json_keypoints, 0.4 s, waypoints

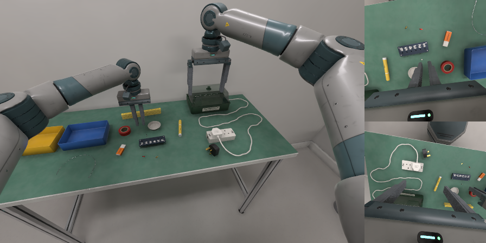R 688 -223 264, 0 0 -100, 0 100 0, 128. L 722 80 103, -1 0 -100, 0 100 0, 18. Camera 141 -17 583, 75 -14 -65, -19 -98 0
{"right": {"points": [687.9, -223.2, 384.3, 687.7, -297.3, 264.3, 687.7, -149.3, 264.3]}, "left": {"points": [722.9, 79.3, 223.3, 721.8, 98.8, 103.4, 721.9, 60.8, 103.3]}}

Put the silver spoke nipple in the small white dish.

{"right": {"points": [687.8, -223.0, 384.2, 687.6, -297.1, 264.3, 687.7, -149.1, 264.2]}, "left": {"points": [726.4, 62.2, 166.8, 726.0, 81.3, 46.9, 726.1, 43.3, 46.8]}}
